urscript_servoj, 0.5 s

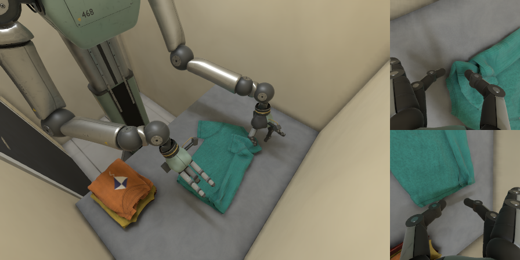R joints 9 14 -24 100 -28 -71 61, 572 -103 122, 49 10 -87, 87 -10 48, 34, tips 0 -27 145, 23 100 131, 0 25 146, -23 100 132. L joints 25 -9 20 67 2 -72 45, 673 242 66, 34 -17 -93, -44 -90 1, 37, tips 0 28 145, 23 -101 130, 0 -26 146, -23 -103 129. Torso joints 907. Base. Camera 757 -273 785, -39 41 -82, 74 67 -2
servoj([0.1629, 0.2436, -0.4273, 1.7435, -0.4877, -1.2397, 1.0590]) # right
rq_move(186) # right
set_thumb([0.000, -0.027, 0.145]) # right
set_index([0.023, 0.100, 0.131]) # right
set_middle([0.000, 0.025, 0.146]) # right
set_ring([-0.023, 0.100, 0.132]) # right
servoj([0.4396, -0.1503, 0.3559, 1.1721, 0.0322, -1.2589, 0.7771]) # left
rq_move(180) # left
set_thumb([0.000, 0.028, 0.145]) # left
set_index([0.023, -0.101, 0.130]) # left
set_middle([0.000, -0.026, 0.146]) # left
set_ring([-0.023, -0.103, 0.129]) # left
set_torso([0.907])
set_base([0.000, 0.000, 0.0000])

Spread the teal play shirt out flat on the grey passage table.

servoj([0.1632, 0.2433, -0.4270, 1.7426, -0.4881, -1.2396, 1.0588]) # right
set_thumb([0.000, -0.026, 0.145]) # right
set_index([0.023, 0.104, 0.128]) # right
set_middle([0.000, 0.025, 0.147]) # right
set_ring([-0.023, 0.103, 0.129]) # right
servoj([0.4443, -0.1443, 0.3553, 1.1037, 0.0323, -1.1852, 0.7739]) # left
set_thumb([0.000, 0.029, 0.145]) # left
set_index([0.023, -0.103, 0.129]) # left
